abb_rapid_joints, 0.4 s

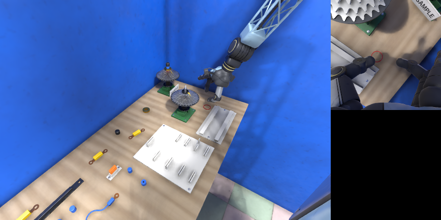R joints 50 79 23 89 -8 12 -10, 688 -290 60, 27 23 -93, 87 -48 13, 51, tips 0 -38 162, 30 124 157, 0 36 162, -30 121 160. Torso joints 857. Camera 184 282 597, 64 -39 -66, -53 -85 -1
MoveAbsJ [49.9,79.2,22.8,89.0,-7.8,11.5,-10.0], vmax, fine, tool0;
g_MoveTo 50.7;
Set_thumb [0.0,-38.4,161.9];
Set_index [30.3,124.5,157.2];
Set_middle [0.0,35.6,162.3];
Set_ring [-30.3,120.8,160.4];
Set_torso [857.0];

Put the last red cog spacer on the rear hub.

MoveAbsJ [33.8,76.4,9.0,88.4,-12.2,13.7,30.3], vmax, fine, tool0;
g_MoveTo 45.5;
Set_thumb [0.0,-35.8,160.0];
Set_index [30.3,123.1,158.1];
Set_middle [0.0,30.7,159.1];
Set_ring [-30.3,123.7,157.6];
